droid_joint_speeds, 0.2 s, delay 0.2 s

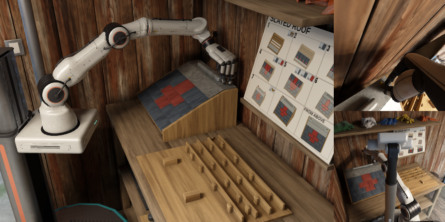R joints -30 52 48 -64 80 56, 815 289 236, 7 -5 -100, 80 -59 8, 0, tips 22 54 176, 24 77 178, 9 64 89, -14 61 79, -31 59 72. Torso joints 575. Base. Camera 689 -1356 928, -9 88 -46, 100 8 -4

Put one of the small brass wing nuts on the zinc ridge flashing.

[0.00, 0.00, 0.00, 0.00, 0.00, 0.00, 0.85, -0.004, -0.059, 0.000, -0.006, 0.058, 0.001, 0.000, -0.019, 0.038, 0.002, -0.014, 0.041, 0.001, -0.011, 0.031, 0.000, 0.000, 0.000, 0.00]
